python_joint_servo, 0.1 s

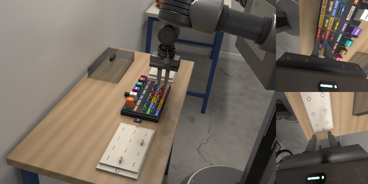R joints 123 53 -122 136 -73 10 95, 383 -338 152, 0 0 -100, 96 -27 0, 38. L joints 101 -7 -109 99 -69 7 90, 431 -39 73, 1 0 -100, 96 -26 1, 16. Torso joints 712. Camera 551 938 639, -2 -85 -53, -100 -1 7
right.servo_j([2.144, 0.918, -2.130, 2.380, -1.271, 0.170, 1.660])
right.gripper.move(0.038)
left.servo_j([1.759, -0.123, -1.895, 1.725, -1.199, 0.127, 1.574])
left.gripper.move(0.016)
torso.move(0.712)

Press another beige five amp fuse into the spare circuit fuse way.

right.servo_j([2.142, 0.918, -2.131, 2.380, -1.270, 0.167, 1.660])
left.servo_j([1.786, -0.013, -1.918, 1.813, -1.181, 0.124, 1.546])
